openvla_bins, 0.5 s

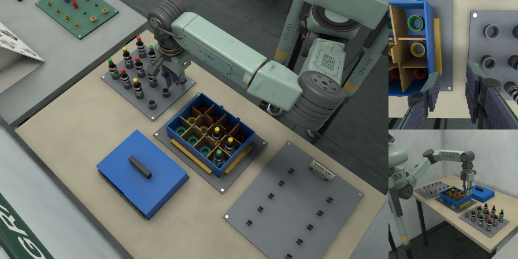R -52 -135 922, 3 48 88, -74 -58 34, 31. Base. Camera 890, -2 -47 -88

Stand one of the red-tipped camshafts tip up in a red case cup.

69 77 171 128 128 128 66 128 128 128
